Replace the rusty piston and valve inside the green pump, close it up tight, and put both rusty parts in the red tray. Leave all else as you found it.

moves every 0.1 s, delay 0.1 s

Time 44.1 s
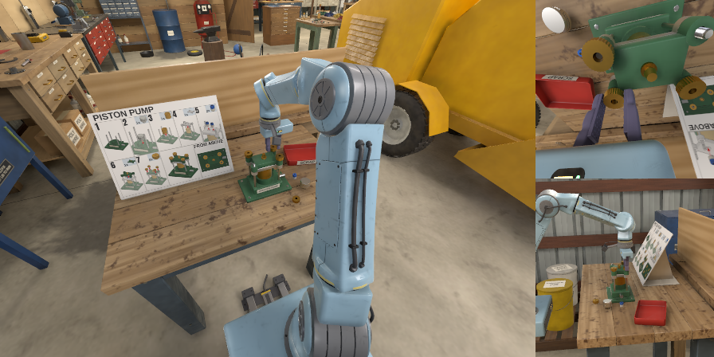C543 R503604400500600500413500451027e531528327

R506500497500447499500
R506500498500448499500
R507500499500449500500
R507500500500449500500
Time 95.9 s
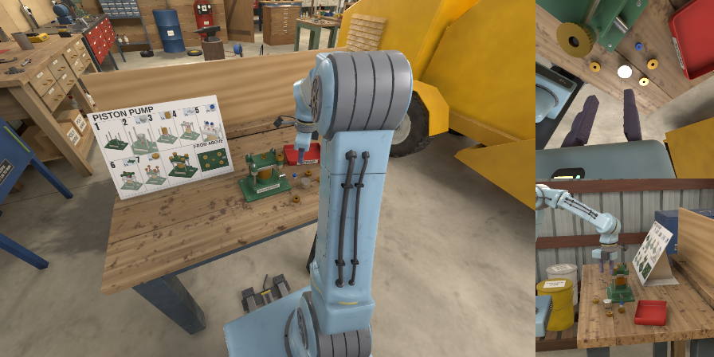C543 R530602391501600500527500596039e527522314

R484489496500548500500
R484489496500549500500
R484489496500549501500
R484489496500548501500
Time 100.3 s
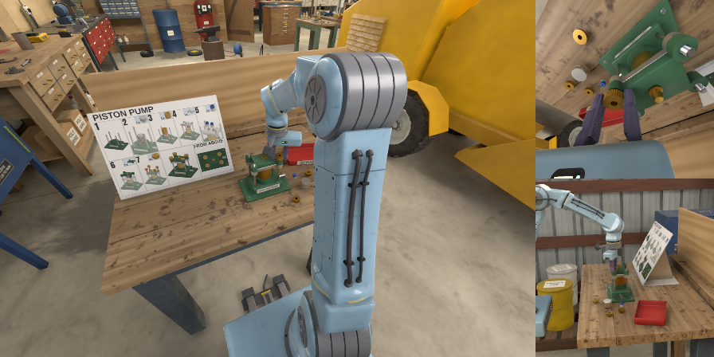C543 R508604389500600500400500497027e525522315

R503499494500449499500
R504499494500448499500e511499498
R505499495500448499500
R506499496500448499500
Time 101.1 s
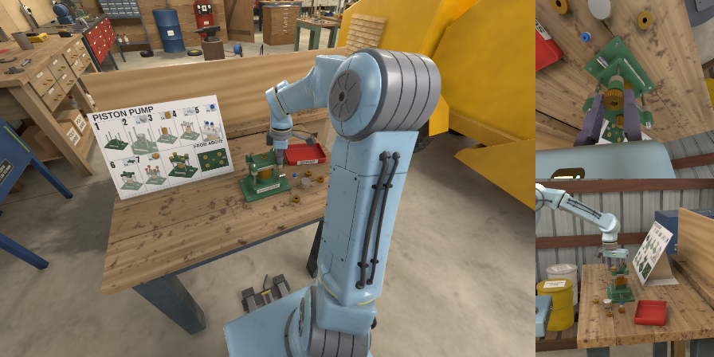C543 R511604385500600500502500400027e533521313

R506500502500450500500
R506500503500450500500
R505500504500449500500
R504500504500449500500
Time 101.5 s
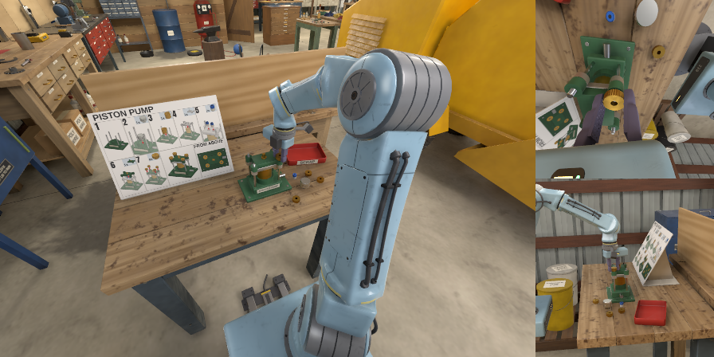C543 R514604386500600500572500430027e537522314

R503500504500458499500e512504506
R502500503500467499500
R502500503500473500500
R501500502499479500500e513505507
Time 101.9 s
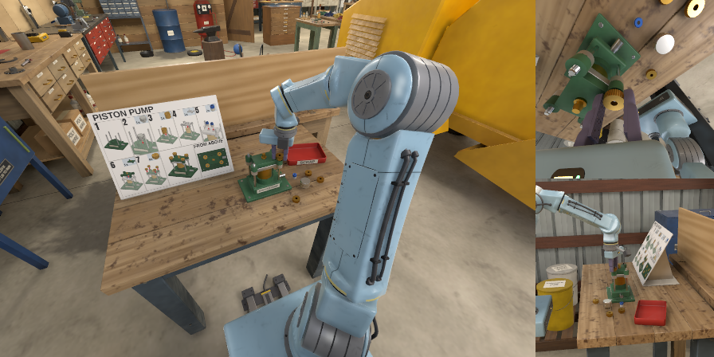C543 R514604388500600500598500482027e542523316

R501500501499489499500
R501500500500497500500
hold
hold
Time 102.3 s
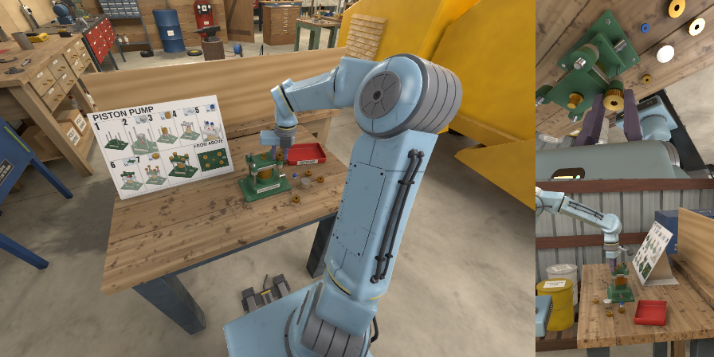C543 R515604389500600500600500497027e545525318

R501500500500500500510
hold
hold
hold
R501500499500506500500
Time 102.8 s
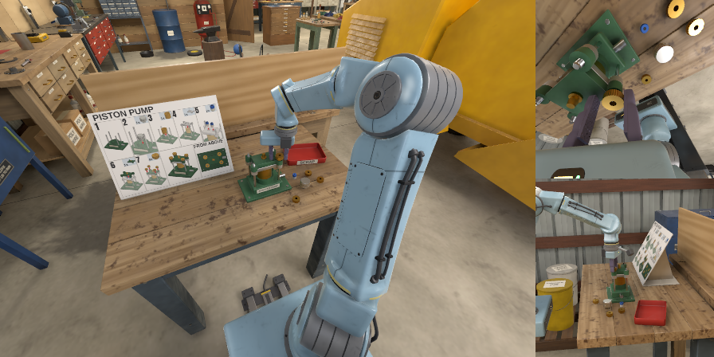C543 R515604389500600500600500497037e545525318

R502500497500517500500
R501500495500530500500
R499500494500542500500
R497500493500549500500
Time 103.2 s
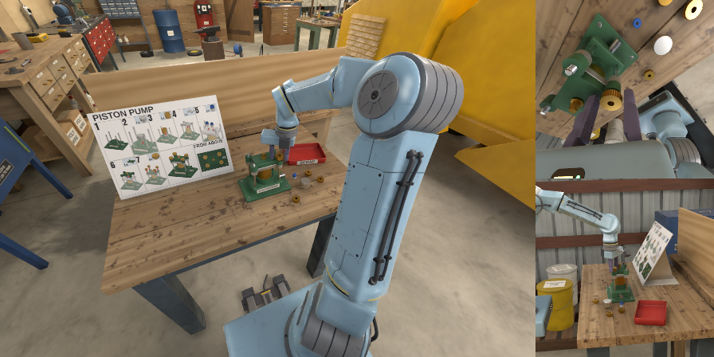C543 R515604387500600500596500472037e543524316

R495500493500550500500
R494500495501550500500
R493500497501550500500
R493500497500550501500
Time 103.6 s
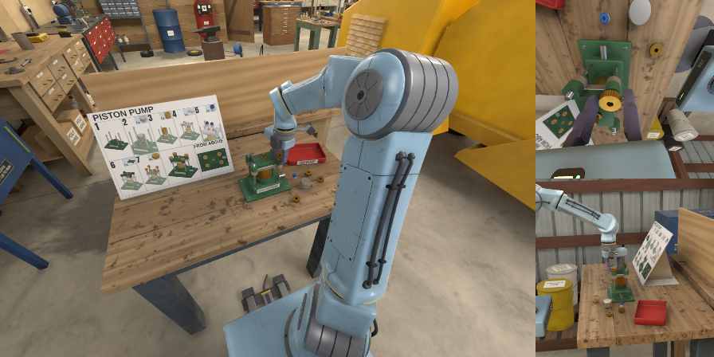C543 R513604385500600500551500414037e538522313

R492500499500550501500
R492499500500549500500
R493500502500550500500
R493500503500551500500
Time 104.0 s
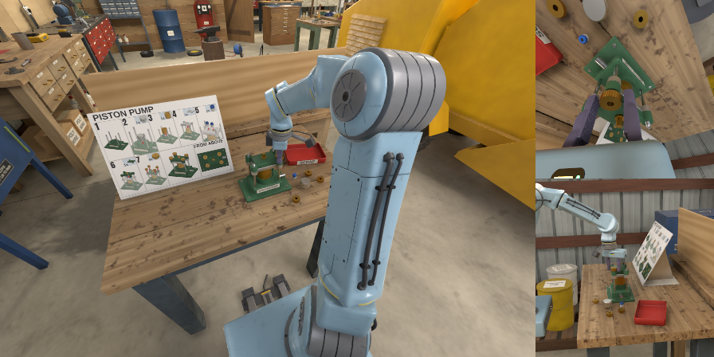C543 R510604384500600500488500401037e533521312

R494500505500549500500
R495500506500550500500
R496500506500552500500
R497500507500553500500e495502505
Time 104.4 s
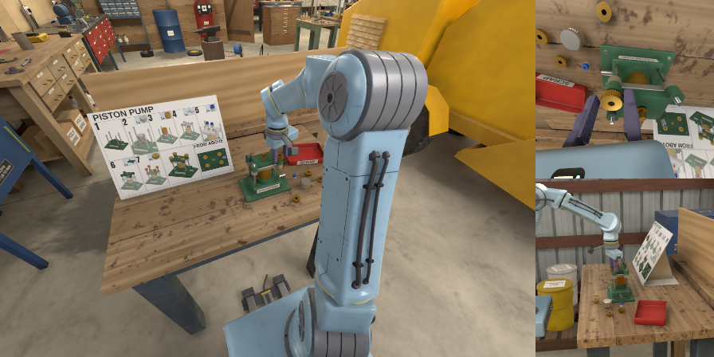C543 R508604386500600500417500444037e529521313

R498500508500551500500
R501500508500552501500
R501500508500553500500
R504500508500554500500
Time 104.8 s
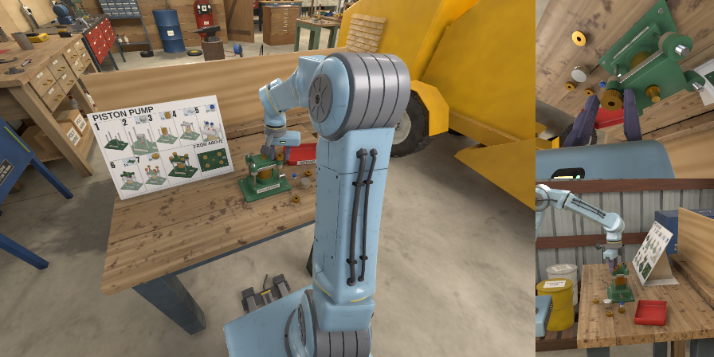C543 R507604389500600500401500511037e526522316

R505500507500555500500
R506499505500555501500
R507500504500555500500
R508501503500555500500
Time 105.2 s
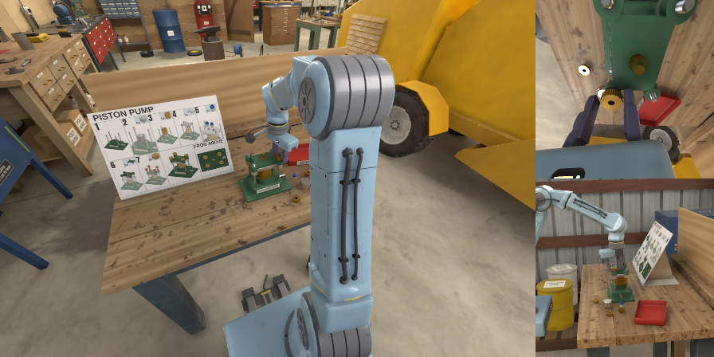C543 R509604392500600500449500586037e523523317

R508500501500554500500
R508500499500554501500
R508500497500554500500
R508500496500555500500
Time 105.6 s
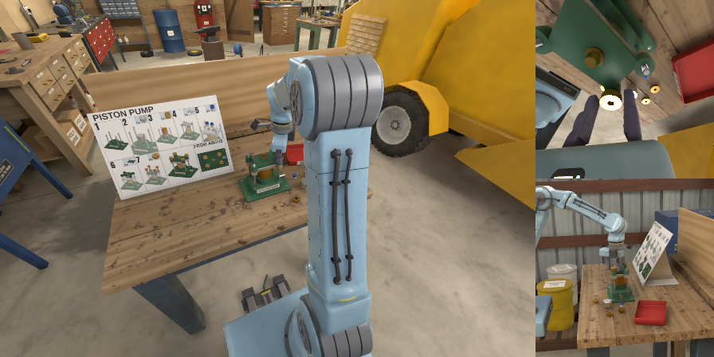C543 R512604393500600500528500596037e520523317

R506500495500553500500
R505500493500553500500e498498493
R503500492500553500500
R503500492501552500500
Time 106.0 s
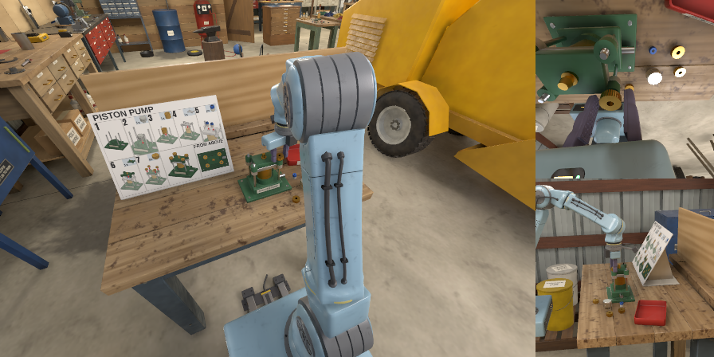C543 R515604391500600500589500545037e518523314

R499500494501544500500
R497500496500532501481
R497500498500519501500e490500498
R499500499500508500500
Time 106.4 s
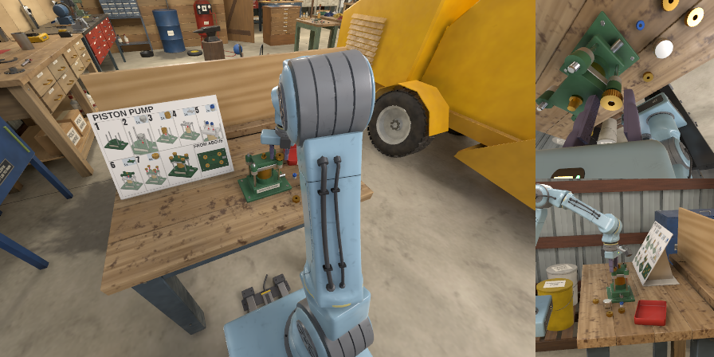C543 R515604388500600500598500482034e516522312

hold
hold
hold
R501500502500481500500
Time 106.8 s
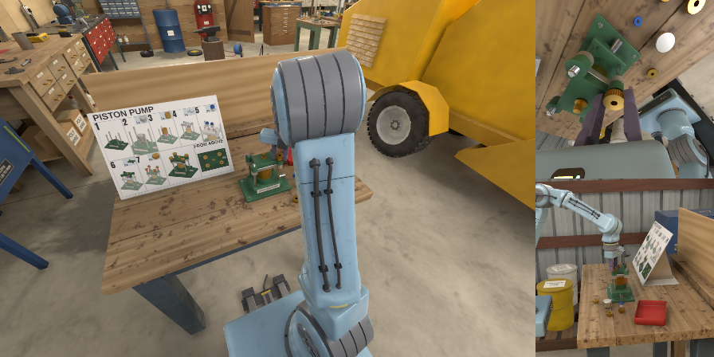C543 R514604388500600500597500474027e514522311

R501500504500461499500
R500500505500451499500
R499500505500448499500
R497500505500446499500
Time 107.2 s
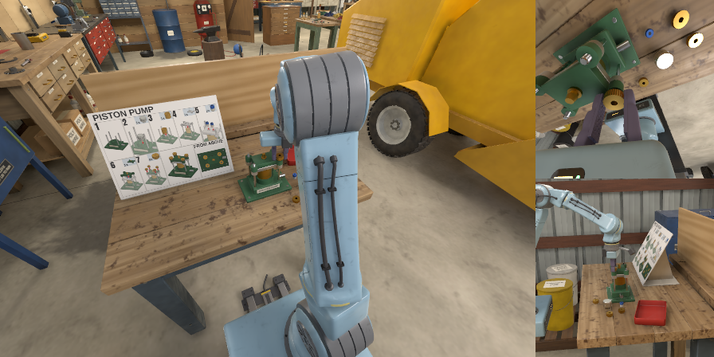C543 R514604389500600500598500521027e515522313

R496500505500447500500
R495500504500446500500
R495500503500446499500
R494500502500446499500
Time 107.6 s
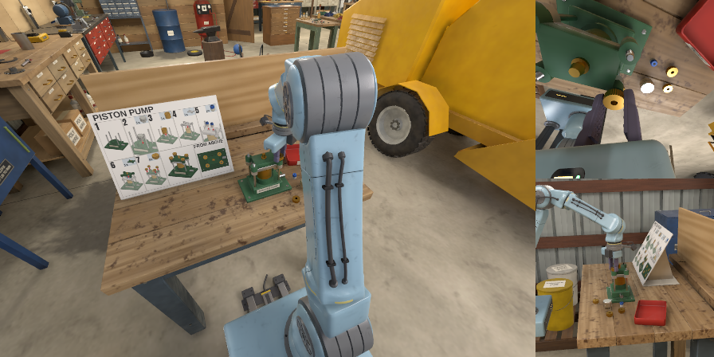C543 R513604392500600500552500586026e518523315

R494500500500445499500
R494500499500446500500
R494500498500447500500
R494500497500446500500
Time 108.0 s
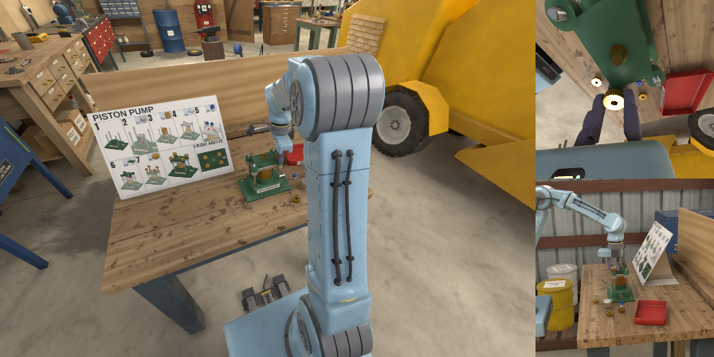C543 R511604392500600500483500599026e521523316

R495500495500446500500e510499498
R496500494501446500500e511498497
R498500494501447500500
R499500493500447499500
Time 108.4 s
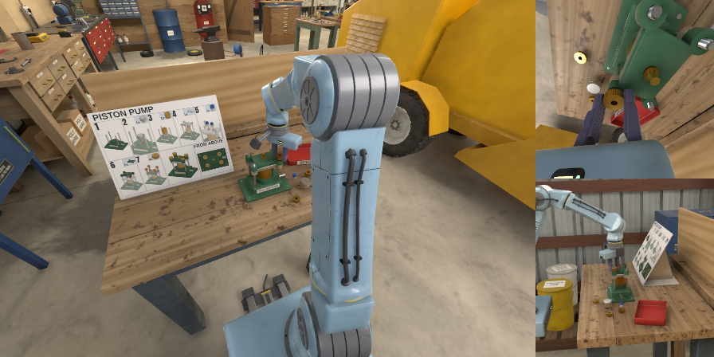C543 R508604391500600500416500555026e524522315

R500500493500447499500
R501500493500448499500
R502500494500449499500
R504500494500449499500
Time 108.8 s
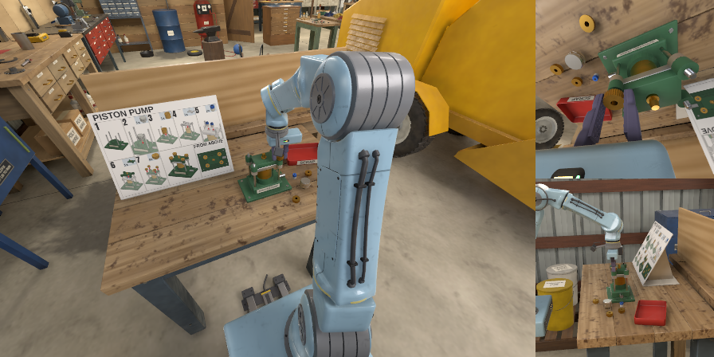C543 R508604388500600500403500478026e527522314

R504500495500448499500
R505500496500448499500
R506500497500449499500
R506500498500449499500
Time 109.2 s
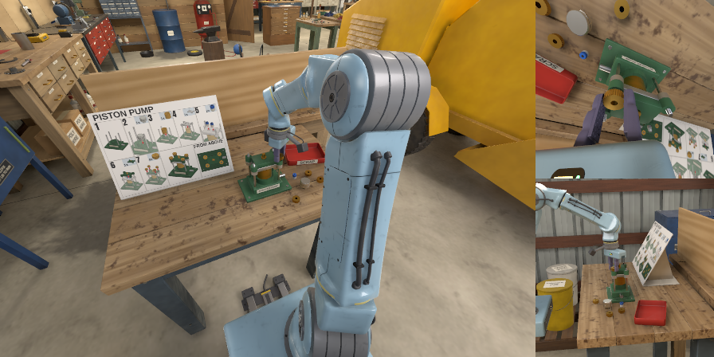C543 R509604386500600500446500416026e531521313

R506500499500449499500
R506500501500449499500e512501502
R506500502500449500500
R506500503500449500500
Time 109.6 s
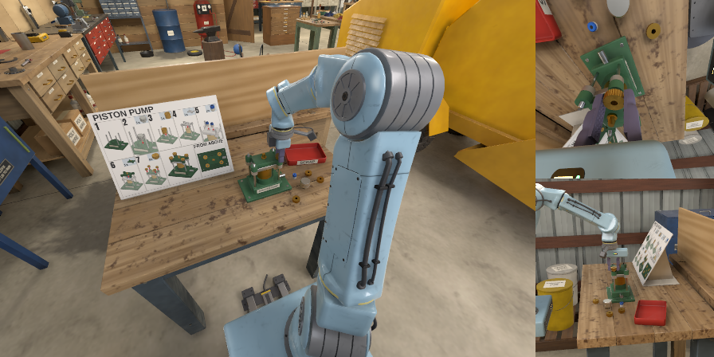C543 R512604386500600500530500405026e535521313

R505500504500449500500
R504500504500449500500
R503500504500458499500
R502500503500468499500
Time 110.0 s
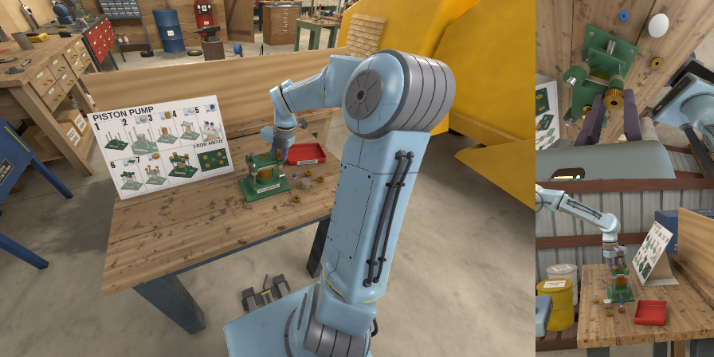C543 R514604387500600500584500445026e540523315

R501500503500475500500
R501500502499479500500e515506508
R501500501500488499500
hold
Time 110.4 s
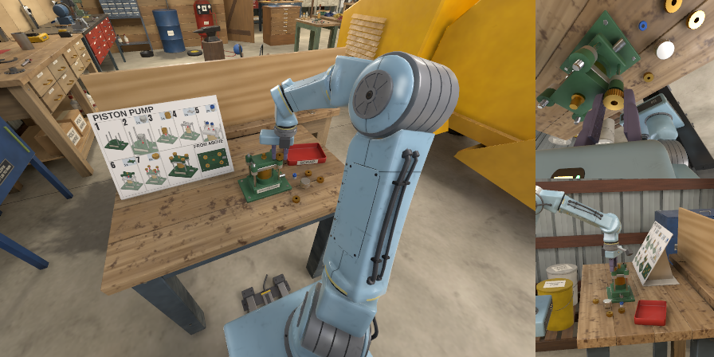C543 R515604388500600500600500493026e544524317

hold
R500500500500500500511
hold
hold
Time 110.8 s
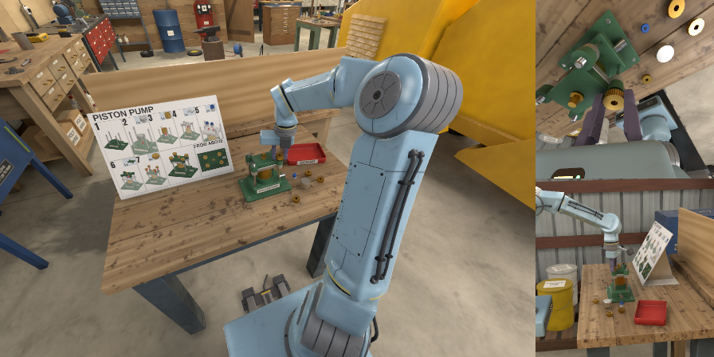C543 R514604389500600500600500497027e545525318

hold
R501500499500504500500
R502500497500515500500
R503500496500528500500
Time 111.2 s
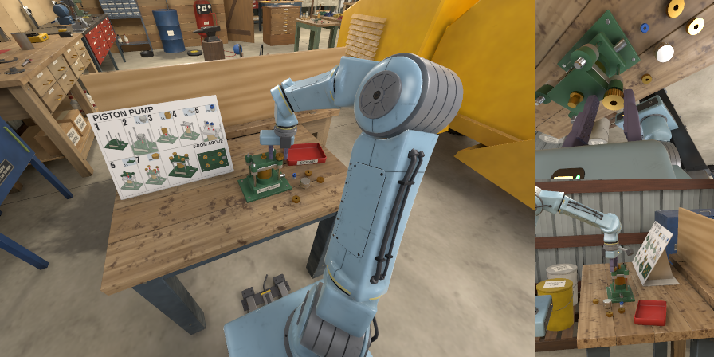C543 R515604388500600500600500494038e545524317

R500500494500540500500
R497500493500548500500
R495500493500551500500
R495500495500550501500
